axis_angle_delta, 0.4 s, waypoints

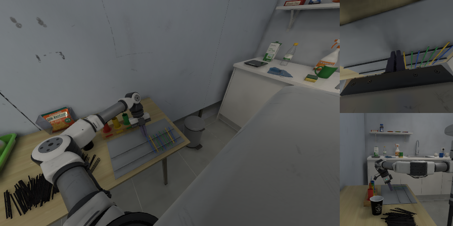R 668 -233 30, -40 6 -91, -16 -99 0, 3. Base. Camera 234 -56 567, 58 -50 -64, -66 -75 0

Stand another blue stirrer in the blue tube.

position: 1.8 -0.3 7.0; rotation: -0.09 -0.99 0.05 15.6; gripper: 0.0
base: 0.0 0.0 0.0
